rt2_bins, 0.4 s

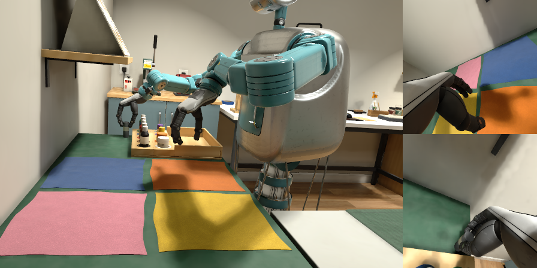R 565 -276 858, 8 16 -98, 91 -42 0, 19, tips 15 29 125, 21 64 125, 4 63 126. L 402 203 930, 0 0 -100, -82 -57 0, 60, tips 15 -10 124, 21 -85 125, 4 -84 125. Base. Camera 570 1006 1131, -24 -94 -22, -97 23 9

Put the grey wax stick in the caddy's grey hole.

0 128 128 128 128 128 128 248 128 133 126 127 126 127 128 127 127 128 128 128 128 128 128 96 128 128 128 128 128 128 128 128 128 128 128 128
